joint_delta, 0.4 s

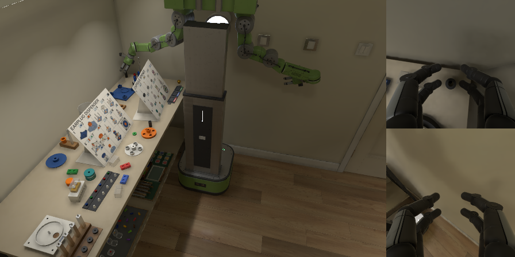R joints 88 7 55 15 105 -144 26, 264 -546 160, 67 51 -54, 60 -80 0, 40, tips 18 -28 147, 18 28 146, -18 28 146, -18 -28 147. L joints 67 28 27 21 -5 -58 146, 266 813 71, -7 53 -85, 99 13 0, 35, tips 18 26 147, 18 -26 146, -18 -26 146, -18 26 147. Torso joints 824. Base. Camera -1587 -333 1150, 74 21 -64, 26 -96 -1

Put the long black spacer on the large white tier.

R500500500500500500500501t500501500i500500500m500500500r500500499 L500502497499499503500490t500495500i500508500m500508500r500492500
